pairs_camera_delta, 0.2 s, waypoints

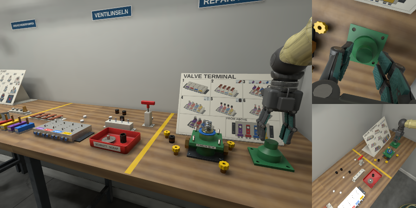R 377 98 498, 0 96 26, 94 9 -33, 52. Base. Camera 321, -1 -96 -26

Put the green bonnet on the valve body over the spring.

position x=+1 y=+16 z=+5 rotation rx=+0.0 ry=+0.1 rz=+0.1 | base forward=+0 left=+0 turn_left=+0.0
